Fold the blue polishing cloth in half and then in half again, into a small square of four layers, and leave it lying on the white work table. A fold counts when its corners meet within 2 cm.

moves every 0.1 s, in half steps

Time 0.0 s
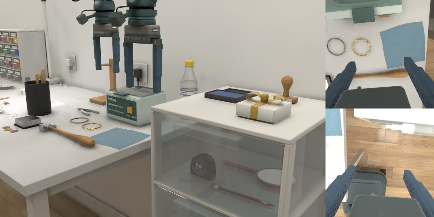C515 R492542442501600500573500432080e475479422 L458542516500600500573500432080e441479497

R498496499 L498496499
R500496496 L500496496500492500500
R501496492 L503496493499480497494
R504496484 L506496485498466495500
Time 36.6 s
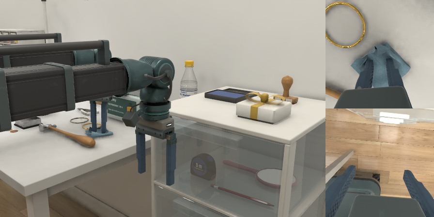C515 R499591424501600500573500432080e480528407 L450591505497600501599503484027e436528487

L491498501501500498516
L491498501
L494498500500500500500
L494498500
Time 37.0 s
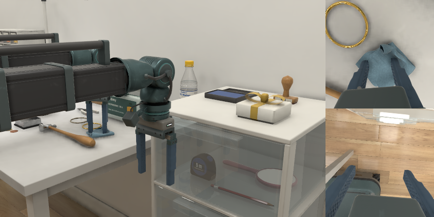C515 R499591424500600500573500432080e480528407 L449591505498600501599502484036e434528487

hold
L496498500500500496500
L496498500499500491500
hold
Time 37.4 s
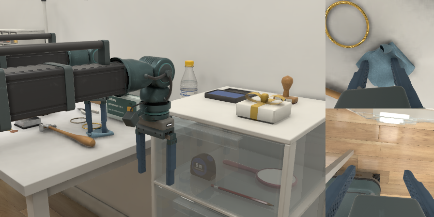C515 R499591424501600500573500432080e480528407 L449591505502600501599498484036e432528487

L497498501499500497500
hold
hold
R498494499 L498494499
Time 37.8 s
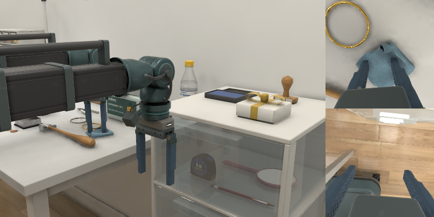C515 R499591424501600500573500432080e480528407 L449591505502600500599498484036e431528487

R498482499e500484500 L498482499e496484498
R500464500e500468500 L498464499e496468500
R499448497e500456500 L498448499e497456501
R499438497e500452500 L498438499e500452500
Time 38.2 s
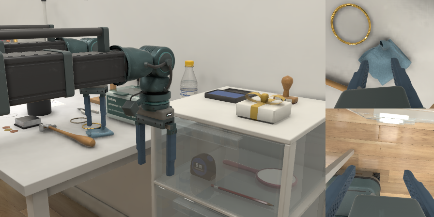C515 R499584424501600500573500432080e480523407 L449584506502600500599498484036e431523487

R498438499e500454500 L498438499e500454500
R500438500e502454501 L499438497e500454500
R498438499e502454501 L499438497e500454500
R498440499e500454500 L501440498e502454501
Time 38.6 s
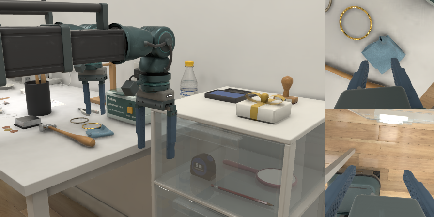C515 R499574424500600500573500432080e480513407 L449574505502600500599498484036e430513487

R498448499e500454500 L500448500e502454501
R500464500e502468501 L498464499e502468501
hold
R499498497
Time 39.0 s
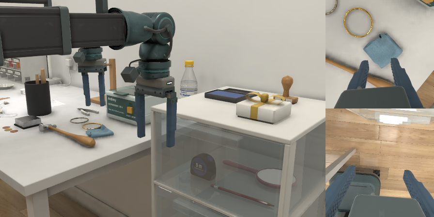C515 R499569424500600500573500432080e480506407 L449569505502600500599498484036e431506487

hold
hold
hold
L500496500500486500497
L500496500500470500492
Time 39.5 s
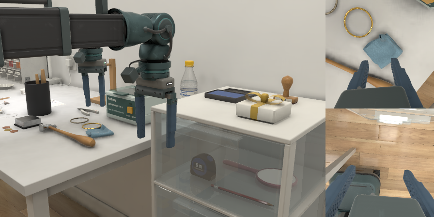C515 R499569424501600500573500432080e480506407 L449569506502600500599498487036e431506487

L501496498500452500500
L501496498503438499495
L501496498503430499500
L501496498501430498495
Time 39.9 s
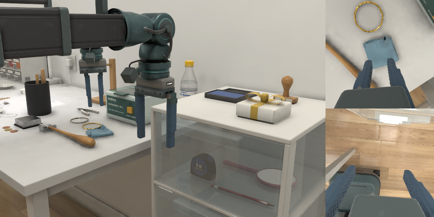C515 R499569424501600500573500432080e480506407 L449569505502600502596497528024e431506486

L500496500501430498500
L500496500501430498495
L500496500501430498500
L500496500502432496500
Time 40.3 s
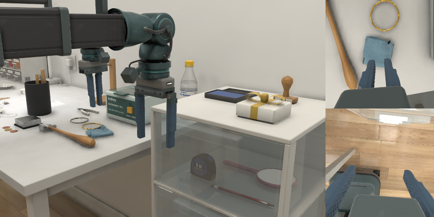C515 R499569424501600500573500432080e480506407 L449569506502600503575496567014e431506485

L500496500502444496500
L501496498501460498500
L501496498500478500500
L498496499500492500497
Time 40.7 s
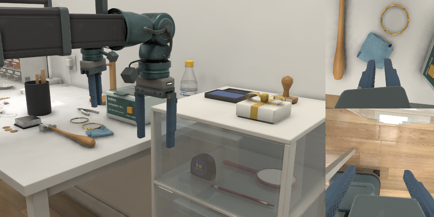C515 R499569424501600500573500432080e480506407 L450569506502600505545495589014e431506485

L498496499
hold
hold
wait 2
R498500499 L498500499
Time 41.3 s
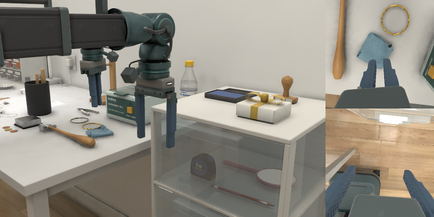C515 R499569424501600500573500432080e480506407 L450569506502600505545495589011e431506485

R498512499e502516501 L498512499e500516500
R500530500e502532501 L498530499e500532500
R500546500e502544501 L498546499e500544500
R498556499e500548500 L498554499e502548501
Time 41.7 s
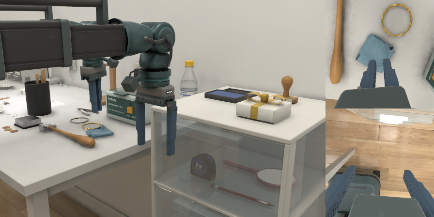C515 R499575424500600500573500432080e480512407 L450575506502600505545495589011e431512485

R498556499e500546500 L498556499e502546501
R498556499e500546500 L501554498e502546501
R499552497e502546501 L501552498e500546500
R499542497e500546500 L498542499e500546500
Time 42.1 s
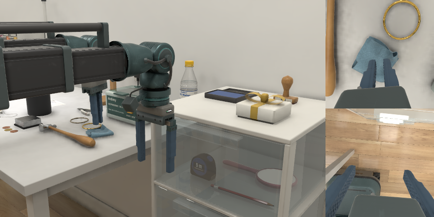C515 R499585424501600500573500432080e480522407 L450585506502600504545495589011e432522485

R500524500e502526501 L498524499e498526499
hold
R498494499
hold
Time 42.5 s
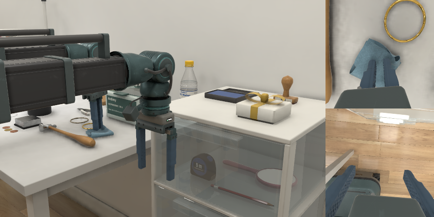C515 R499588424500600500573500432080e480525407 L450588506502600505545495589011e431525485

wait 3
R499498497 L498498499
R499500497 L498500499
R500502500 L498502499
R500504500 L498504499
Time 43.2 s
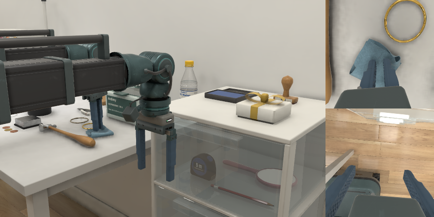C515 R499589424501600500573500432080e480526407 L450589506502600505545495589011e431526485

R498506499 L498506499
R498506499 L498506499
R498506499 L501506498
R498506499 L501506498
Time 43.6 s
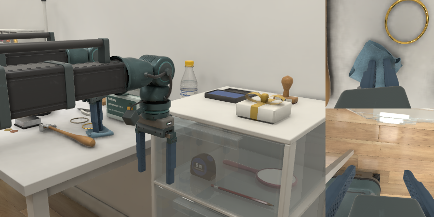C515 R499591424501600500573500432080e480528407 L450591506502600505545495589011e431528485

R499506497 L498506499
R498496499 L498496499
L500496500
hold
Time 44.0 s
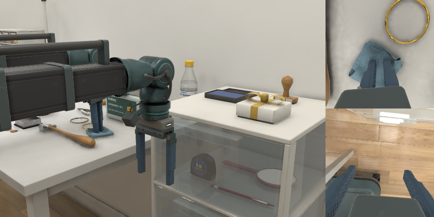C515 R499591424500600500573500432080e480528407 L450591506502600504545495589011e432528485

hold
hold
L500498500500500500507
L499498502
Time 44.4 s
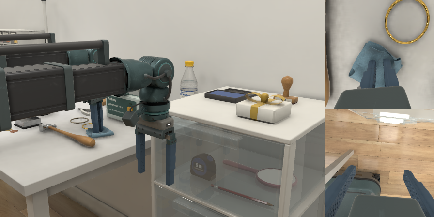C515 R499591424501600500573500432080e480528407 L450591506502600504545496589011e432528485

L500498504500500500513
L502498505
L502498505498500499506
L504498506
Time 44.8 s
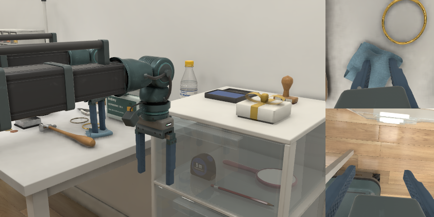C515 R499591424501600500573500432080e480528407 L450591507502600503545496589029e432528487

R500498500 L504498506500500500507
L503498508
L502498505500500500500
hold
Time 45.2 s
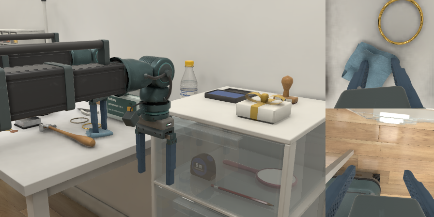C515 R499591424501600500573500432080e480528407 L451591508501600503545497589036e433528488

L501498503500500500500
L499498502497500501500
L499498502494500504500
L500498500495500502500
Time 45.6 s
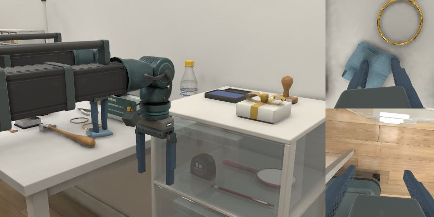C515 R499591424501600500573500432080e480528407 L451591508499600500545501589036e434528490

hold
hold
hold
R498494499 L500494500
R498482499e500484500 L500482500e502484501
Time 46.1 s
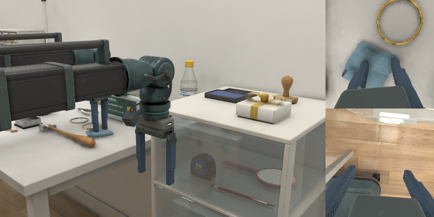C515 R499591424500600500573500432080e480528407 L451591508500600499545501589036e435528491

R498466499e500468500 L498466499e502468501
R499450497e500458500 L499448497e502458501
R499438497e502454501 L499438497e502454501
R501436498e502454501 L501436498e502454501
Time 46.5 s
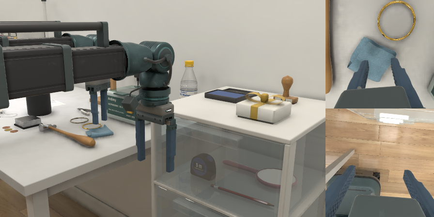C515 R499582424501600500573500432080e480520407 L451582508499600499545501589036e435520491

R500438500e502454501 L498438499e502454501
R498438499e502454501 L498436499e502454501
R498438499e500454500 L498438499e502454501
R498440499e500454500 L500440500e502454501
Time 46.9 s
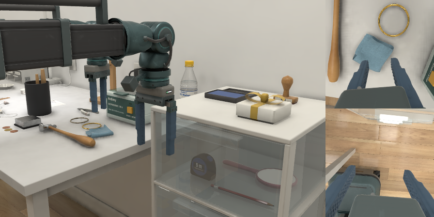C515 R499573424500600500573500432080e480510407 L451573508499600499545501589036e435510491

R498448499e502454501 L500448500e502454501
R498462499e500466500 L498462499e502466501
hold
hold
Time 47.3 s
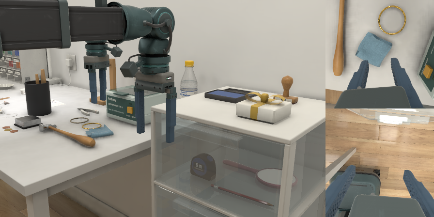C515 R499566424501600500573500432080e480503407 L451566508500600499545501589036e435503491

hold
hold
L499496497
hold
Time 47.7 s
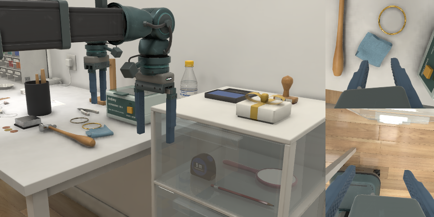C515 R499566424501600500573500432080e480503407 L451566508500600499545501589036e434503491

hold
hold
hold
hold
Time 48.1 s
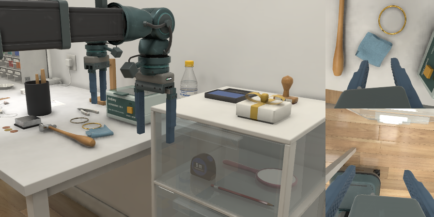C515 R499566424501600500573500432080e480503407 L451566508500600499545501589036e435503491

done
